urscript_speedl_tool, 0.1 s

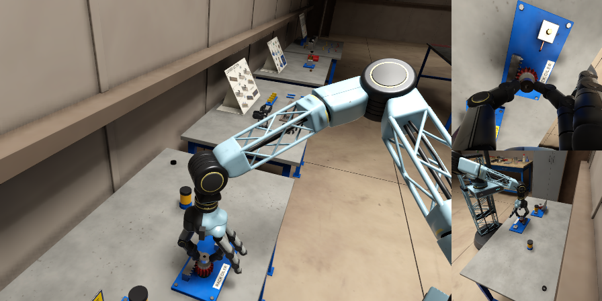R -16 687 626, 0 100 1, 99 0 -10, 24, tips 0 -24 175, 30 107 171, 0 23 178, -30 97 176. Base. Camera 773, 3 49 87, 100 -6 0

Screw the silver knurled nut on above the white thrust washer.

speedl(in_tool([-0.003, 0.001, 0.020, 0.00, 0.00, 0.00]), a=5)
rq_move(240)
set_thumb([0.000, 0.000, 0.000])
set_index([0.000, 0.000, 0.000])
set_middle([0.000, 0.000, 0.000])
set_ring([0.000, 0.000, 0.000])
set_base([0.000, 0.000, 0.00])
